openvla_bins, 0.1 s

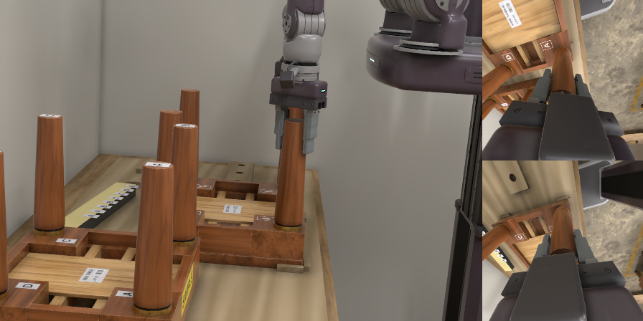R 117 -97 1789, -5 97 23, 99 8 -12, 45. L 100 -30 1504, -6 97 23, 87 17 -47, 46. Base. Camera 1391, 6 -97 -22

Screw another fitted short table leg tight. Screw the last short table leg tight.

128 128 128 125 164 137 81 128 128 128 126 162 138 81 128 128 128
